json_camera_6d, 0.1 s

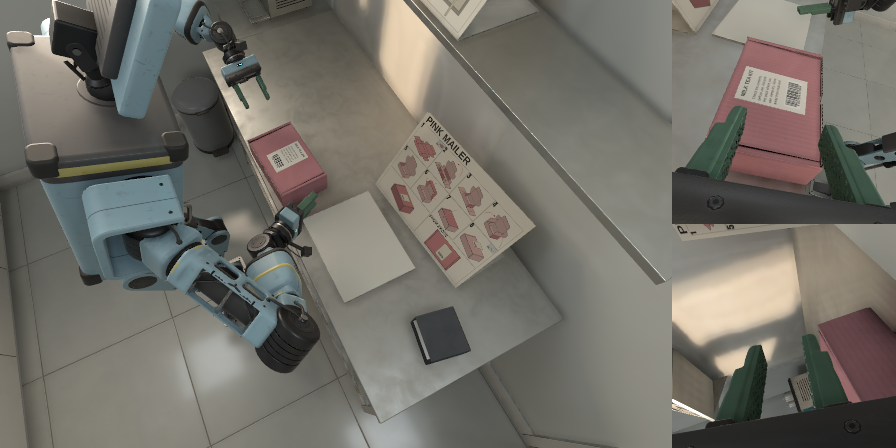R -68 -67 1065, 56 -66 50, -15 51 85, 30. L -246 -384 1153, 46 88 10, -86 47 -22, 60. Base. Camera 1071, 0 -43 -90
{"right": {"position": [-0.068, -0.067, 1.065], "rotation": [0.815, 0.548, -0.188, -0.148, 0.511, 0.847], "gripper": 0.030}, "left": {"position": [-0.246, -0.384, 1.153], "rotation": [0.243, -0.012, -0.970, -0.856, 0.468, -0.221], "gripper": 0.060}, "base": [0.000, 0.000, 0.000]}

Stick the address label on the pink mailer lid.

{"right": {"position": [-0.068, -0.067, 1.065], "rotation": [0.814, 0.549, -0.189, -0.148, 0.510, 0.847], "gripper": 0.030}, "left": {"position": [-0.248, -0.393, 1.154], "rotation": [0.225, -0.046, -0.973, -0.858, 0.465, -0.220], "gripper": 0.060}, "base": [0.000, 0.000, 0.000]}
